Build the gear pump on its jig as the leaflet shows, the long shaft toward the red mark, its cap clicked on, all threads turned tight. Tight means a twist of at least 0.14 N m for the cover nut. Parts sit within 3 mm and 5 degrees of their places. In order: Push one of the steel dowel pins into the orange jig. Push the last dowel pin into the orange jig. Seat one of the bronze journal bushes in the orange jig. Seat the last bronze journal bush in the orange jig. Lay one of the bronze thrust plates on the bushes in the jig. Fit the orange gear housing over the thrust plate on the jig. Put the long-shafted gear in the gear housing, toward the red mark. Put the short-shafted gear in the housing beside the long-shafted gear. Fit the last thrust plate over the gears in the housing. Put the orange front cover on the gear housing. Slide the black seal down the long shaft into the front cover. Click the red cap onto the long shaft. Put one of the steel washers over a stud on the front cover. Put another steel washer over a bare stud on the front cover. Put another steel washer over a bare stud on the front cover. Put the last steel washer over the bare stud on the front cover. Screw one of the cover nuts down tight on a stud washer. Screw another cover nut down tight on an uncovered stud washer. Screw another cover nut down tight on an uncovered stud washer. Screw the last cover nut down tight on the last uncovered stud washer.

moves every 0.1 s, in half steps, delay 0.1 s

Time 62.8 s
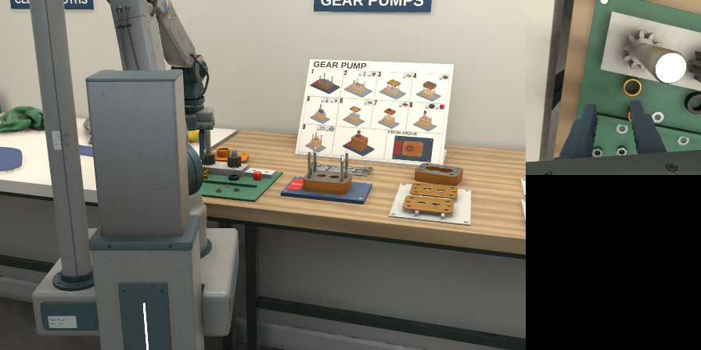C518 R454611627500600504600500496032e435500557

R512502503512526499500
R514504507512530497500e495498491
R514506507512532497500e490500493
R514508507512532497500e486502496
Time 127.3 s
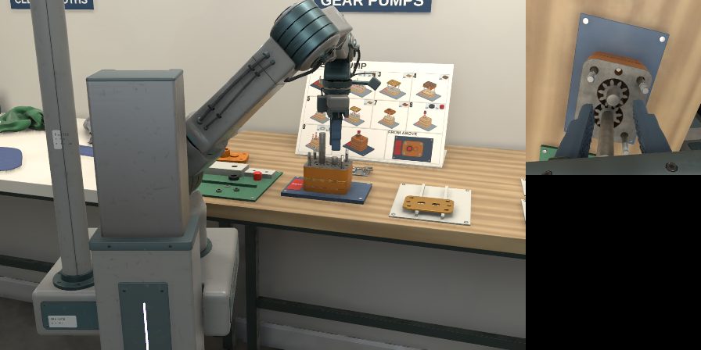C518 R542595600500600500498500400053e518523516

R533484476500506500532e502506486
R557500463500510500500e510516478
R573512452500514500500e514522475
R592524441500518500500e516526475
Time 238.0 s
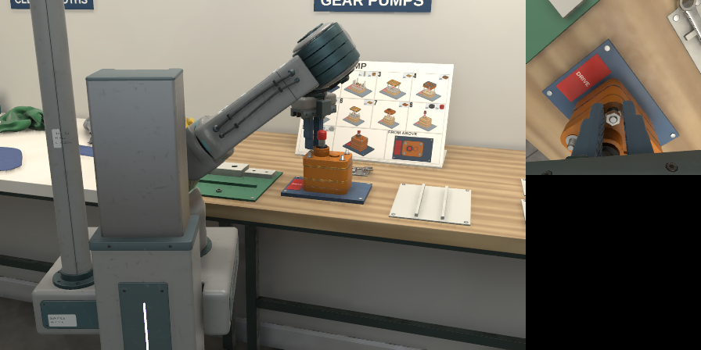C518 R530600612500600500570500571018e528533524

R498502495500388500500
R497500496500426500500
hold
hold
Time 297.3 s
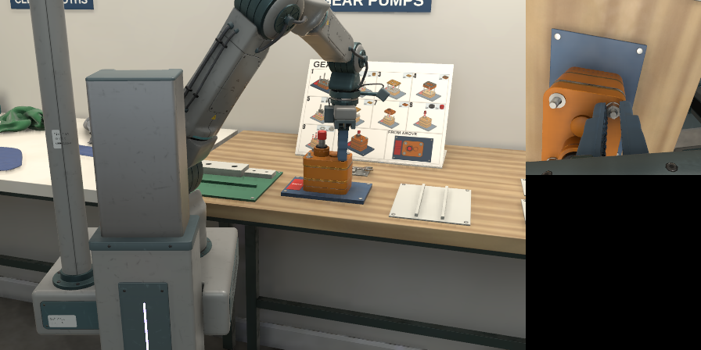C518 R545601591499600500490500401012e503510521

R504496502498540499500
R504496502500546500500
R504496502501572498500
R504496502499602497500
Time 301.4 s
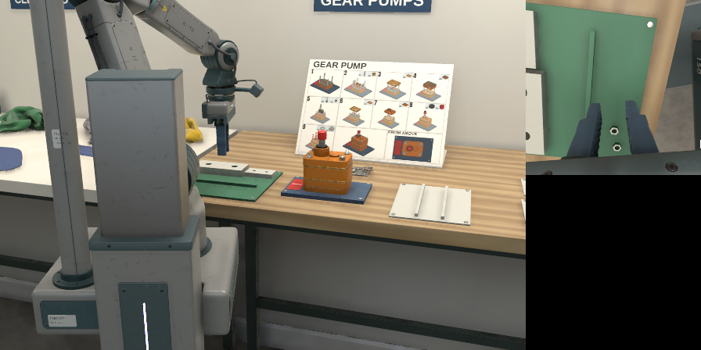C518 R472602601501600500491500400023e422500544

R412558514501466503500
R428556513501474503500
R450548508502482501500
R472538507500490500500
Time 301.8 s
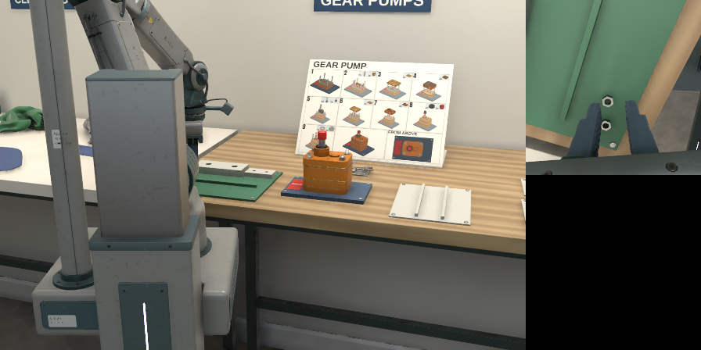C518 R456614604500600500513500401023e422500543

R488526503500494500500e519496516
Re518496508
hold
hold
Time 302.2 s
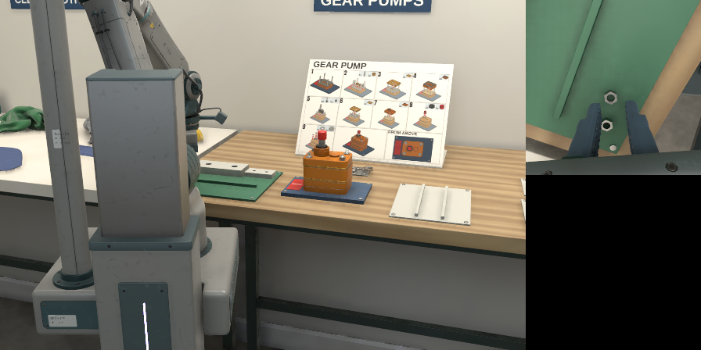C518 R453618604501600500517499401023e425500546

hold
R502512501
R502522501
R502526501
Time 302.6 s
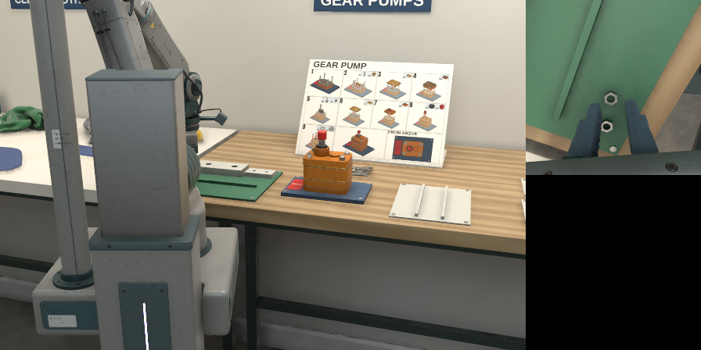C518 R453619604500600500517500401023e425500547

R502522501
R500514500
hold
hold
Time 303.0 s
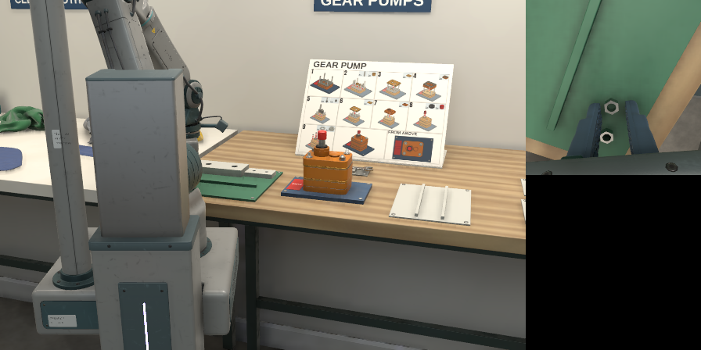C518 R453623605500600500517500401023e425500551

hold
R502500501499500502477
hold
hold
hold
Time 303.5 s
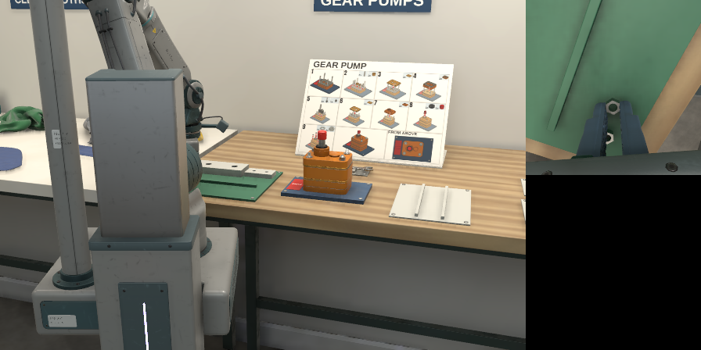C518 R453623605500600499517499401012e425500552

R501490498
R504472500500496500500
R517450497500486500500
R538434494500470500500
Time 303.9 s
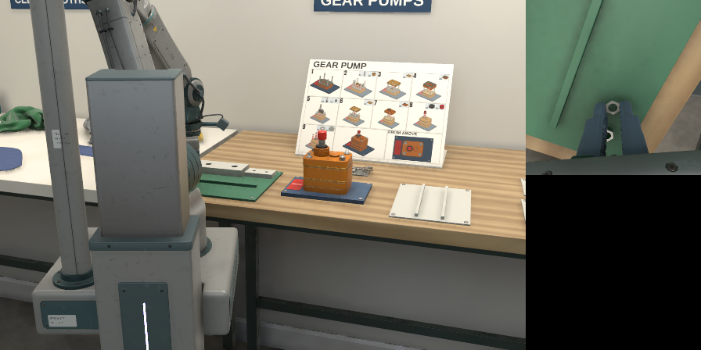C518 R454621605500600500518500402012e427500549

R562432491500454500500
R583436488501440498500
R595446487501430498500
R600454485499426497500
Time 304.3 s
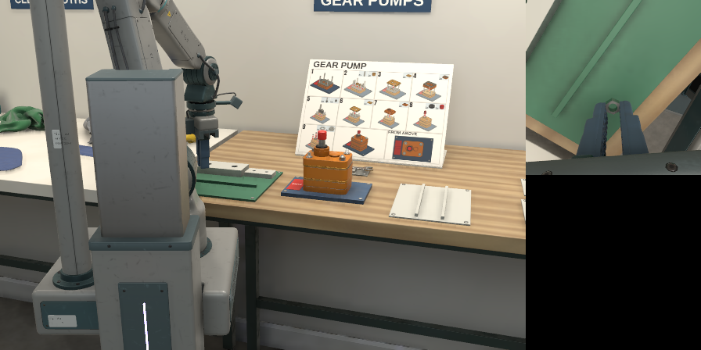C518 R465608603499600500545500411012e434497540

R600464485498426499500
R600470485498426499500e538496509
R600476485501424498500e541496512
R599478487501424498500e548496511
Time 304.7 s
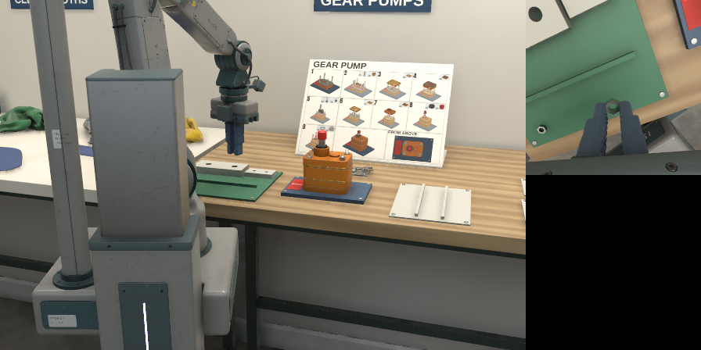C518 R485600601499600500584501445012e441496540

R597482486499426497500e564496506
R600486485499426497500e574500497
R597488486501426498500
R595492487500428500500
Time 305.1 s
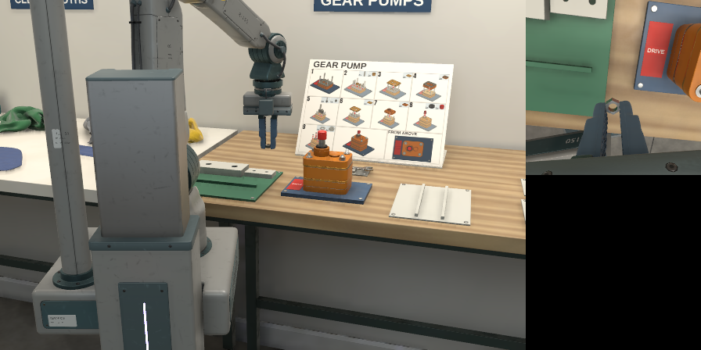C518 R505596599500600500600500494012e454495541

R586496487498434499500
R573502490498444499500
R554506492501458498500
R536510495501472498500
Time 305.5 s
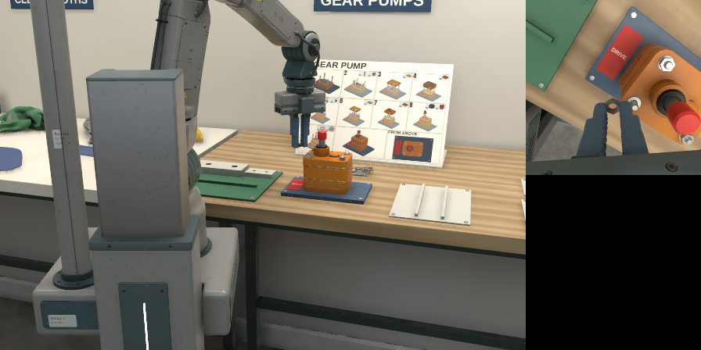C518 R522595596499600499592501539012e470496538

R521510497501484498500
R509506500500492500500
hold
hold
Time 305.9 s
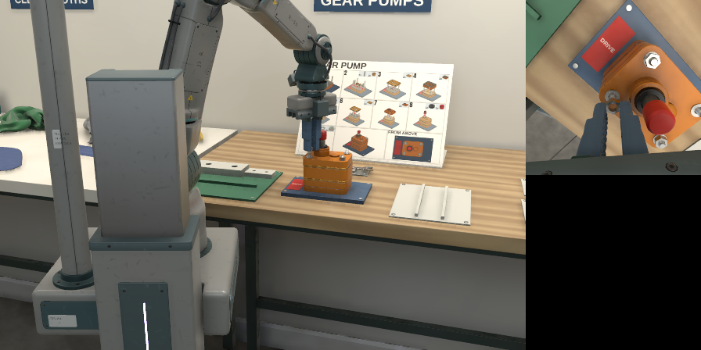C518 R528597596500600500585500552012e476498537

hold
hold
R500504500
R498510499
R498512499
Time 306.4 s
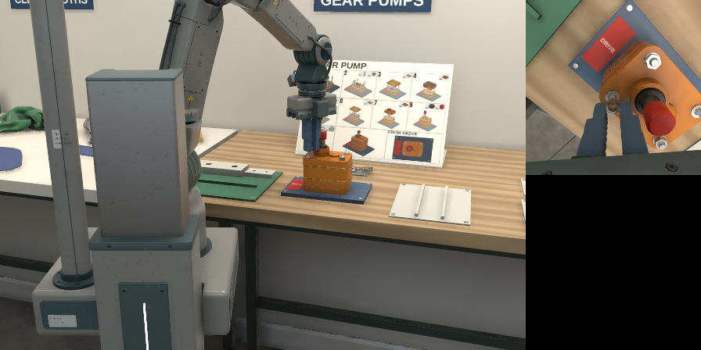C518 R527598596500600500585500552012e476498537

R500512500
R500510500e517504492
R500510500e519504489
R500506500
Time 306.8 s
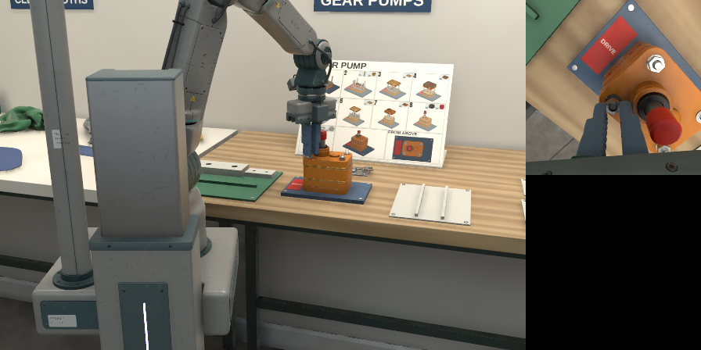C518 R527600596500600500585500552012e478498536

hold
hold
R498504499500548500500
R495504497500598500500
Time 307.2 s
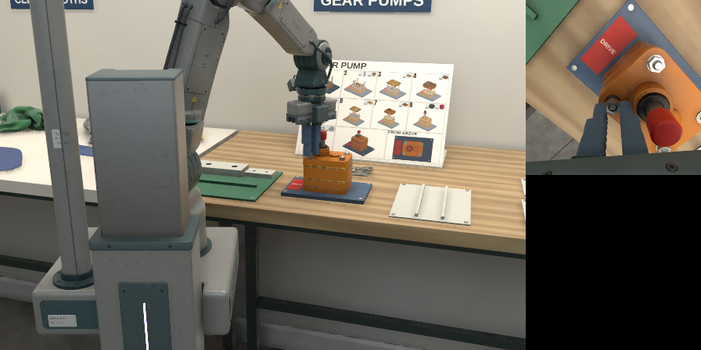C518 R527600596500600500586500551012e480498535

R494502499500624500500
R494502499500626500500e495500502
R495502502500626500500
R495502502500626500500
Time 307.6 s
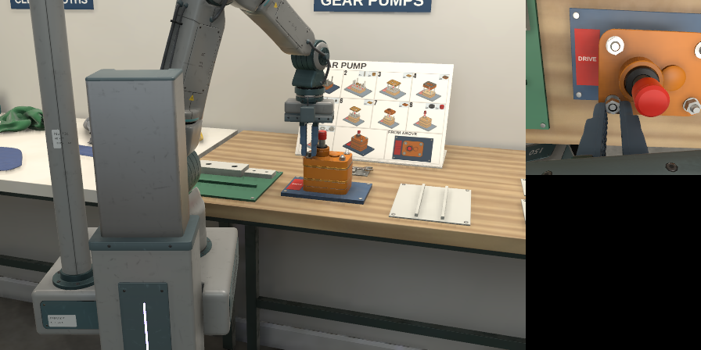C518 R526600596500600500595500470012e477498537

R496502505500626500500e502500501
R497502505502626501500
R499502506502626501500e508502497
R499502506500626500500
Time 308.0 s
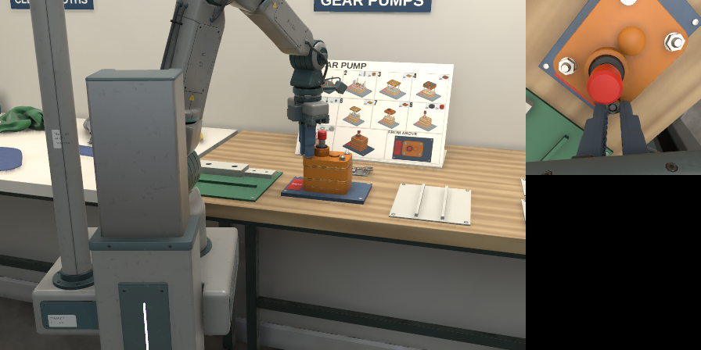C518 R525600597500600500538500408012e477498537

R501502507500626500500e507502499
R502502505500618500500
R503502504502578501500
R502502501500534500500
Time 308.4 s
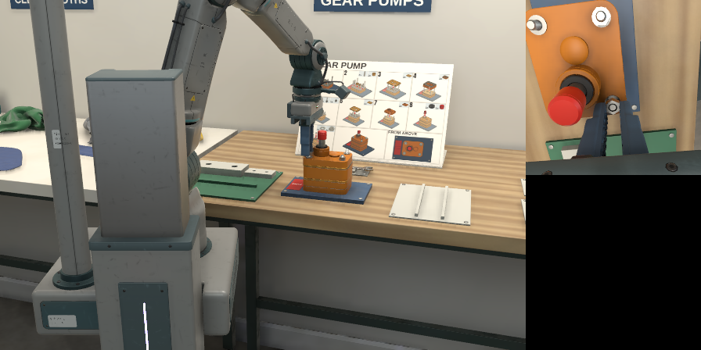C518 R525600598500600500458500409012e478498537

hold
hold
hold
R501502498500452500510
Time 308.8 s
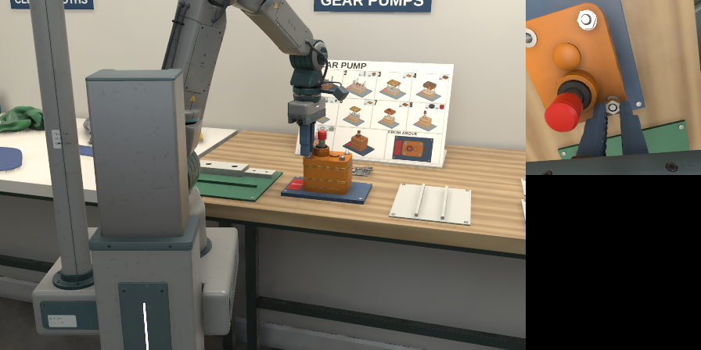C518 R525600598500600500452500412012e478498538

R500502496500406500506
R499500493500382500500
R499500493500380500500
R501500494500380500500
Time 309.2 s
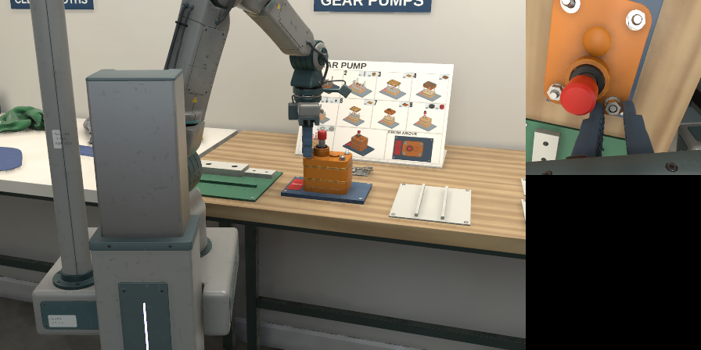C518 R525600597500600500511500401018e480499535

R505500494500380500500
R505500494500380500500e537514464
R504500495500380500500
R504500497500380500500
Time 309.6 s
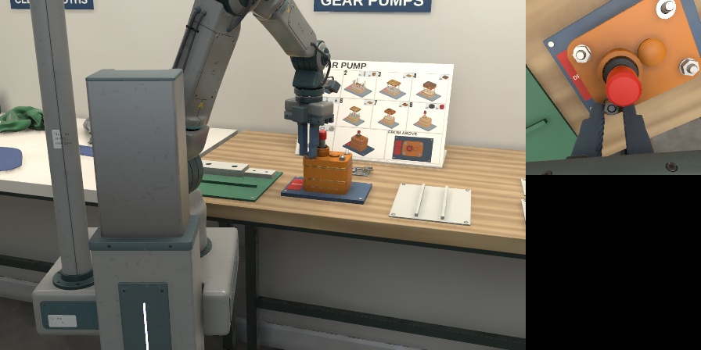C518 R526600596500600500581500442018e486501528

R505500498500388500500
R505500498500426500500
hold
hold
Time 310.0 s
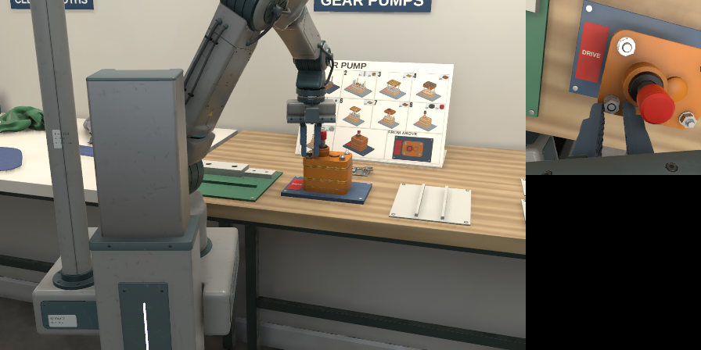C518 R527600595500600500600500502018e497506520

hold
hold
R497500501500546500482
R495500502500592500500
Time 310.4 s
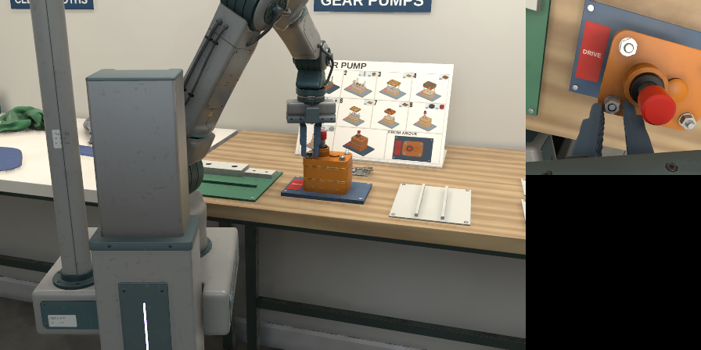C518 R527600596500600500600500500016e497507520

R494500504498618499500
R496500505500622500500
R497498505500622500500
R497498505501620498500
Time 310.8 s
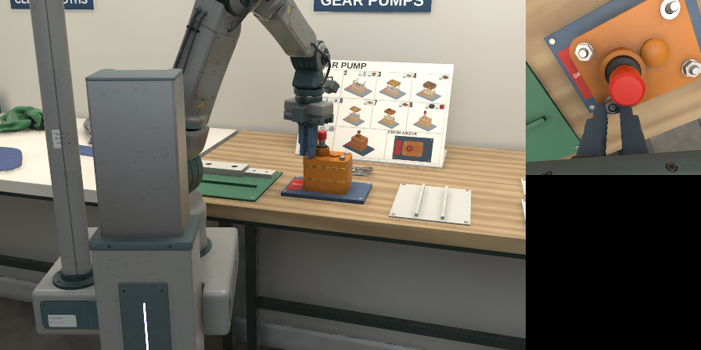C518 R525601596499600500569500428012e487501528

R499498506501620498500
R501498507500620500500
R502498505500620500500e481494526
R504498506500612500500
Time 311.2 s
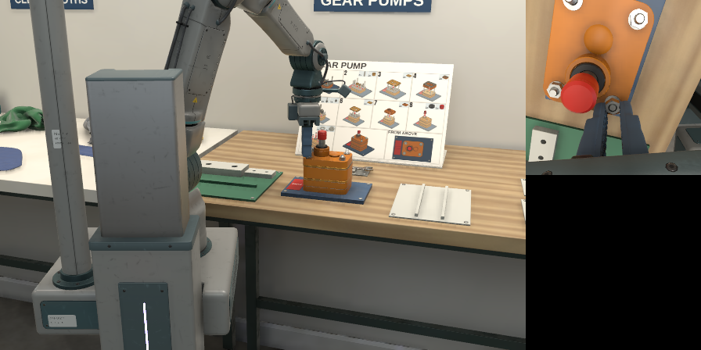C518 R525601597499600500493500400012e480499534

R503498504500574500500
hold
hold
hold
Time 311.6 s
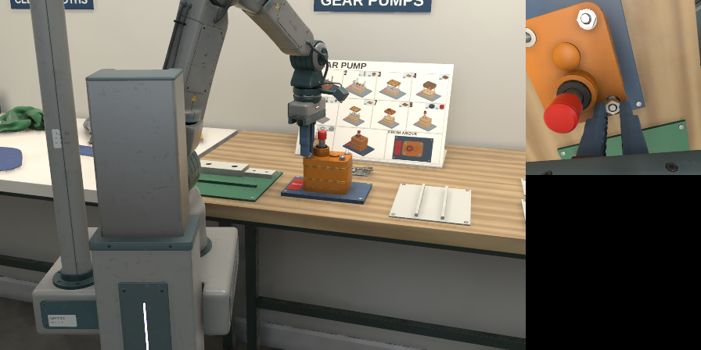C518 R525601598499600500452500412012e479498537

R502498496501454498510
R501498494501406498506e503502488
R502498492500380500500
R499500493498378499500
